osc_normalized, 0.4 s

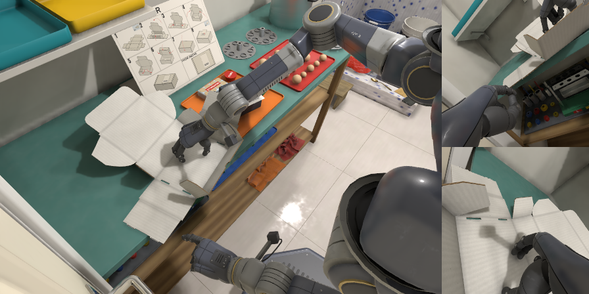R 546 -6 838, 8 -5 -100, 65 76 1, 56, tips 13 10 124, 24 81 125, 6 82 125, -10 41 65, -22 39 59. L 345 217 791, 42 5 -90, -90 -11 -43, 0, tips 33 -78 94, 29 -110 122, 5 -40 64, -10 -37 59, -22 -37 54. Base. Camera 162 411 1544, 36 -54 -76, -82 -58 2

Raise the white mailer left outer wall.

[0.001, 0.002, -0.001, 0.000, 0.000, 0.000, -0.15, 0.000, 0.000, 0.000, 0.000, 0.000, 0.000, 0.000, 0.000, 0.000, 0.000, 0.000, 0.000, 0.000, 0.000, 0.000, 0.007, 0.034, -0.137, -0.001, -0.006, 0.024, 1.00, 0.000, 0.000, 0.000, 0.000, 0.000, 0.000, 0.000, 0.000, 0.000, 0.000, 0.000, 0.000, 0.000, 0.000, 0.000, 0.000, 0.000, 0.000]
